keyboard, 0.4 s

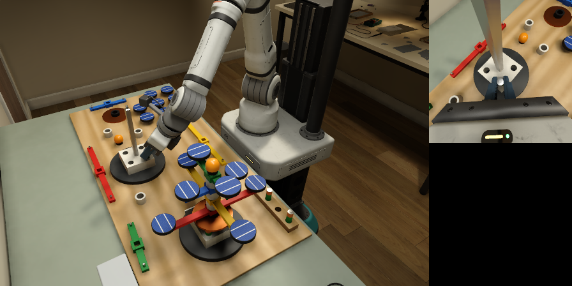R -189 592 694, -57 81 15, 26 0 97, 13. Camera 1508, 0 63 78, 100 0 0

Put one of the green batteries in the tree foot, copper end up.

> z13
